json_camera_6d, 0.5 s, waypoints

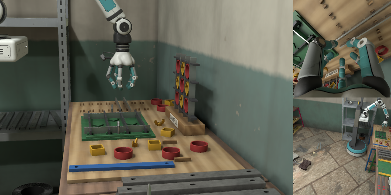R -104 -51 1576, -1 98 22, 98 -3 18, 48, tips 0 -32 147, 31 -10 147, 19 26 146, -19 26 147, -31 -10 146. Base. Camera 414, 1 -98 -21
{"arm": {"position": [-0.104, -0.051, 1.576], "rotation": [-0.182, -0.218, 0.959, 0.983, -0.030, 0.180], "gripper": 0.048, "thumb": [0.000, -0.032, 0.147], "index": [0.031, -0.010, 0.147], "middle": [0.019, 0.026, 0.146], "ring": [-0.019, 0.026, 0.147], "little": [-0.031, -0.010, 0.146]}, "base": [0.000, 0.000, 0.000]}

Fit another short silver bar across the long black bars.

{"arm": {"position": [-0.085, -0.012, 1.666], "rotation": [-0.681, -0.164, 0.714, 0.732, -0.142, 0.666], "gripper": 0.048, "thumb": [0.000, -0.032, 0.147], "index": [0.031, -0.009, 0.146], "middle": [0.018, 0.025, 0.146], "ring": [-0.018, 0.026, 0.147], "little": [-0.031, -0.010, 0.146]}, "base": [0.000, 0.000, 0.000]}
